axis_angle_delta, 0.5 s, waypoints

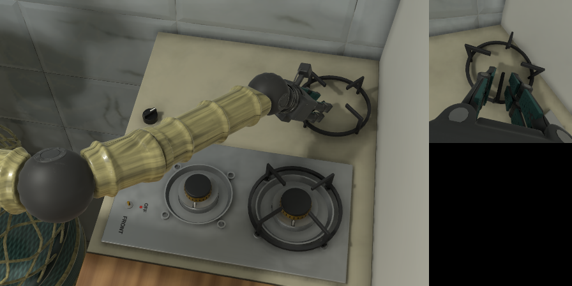R 951 245 55, 45 53 -72, 77 -64 0, 30. Camera 923 -630 1156, -14 54 -83, 97 24 0

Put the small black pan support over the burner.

position: 0.0 0.0 0.0; rotation: 0.19 -0.91 0.38 0.1; gripper: 0.0
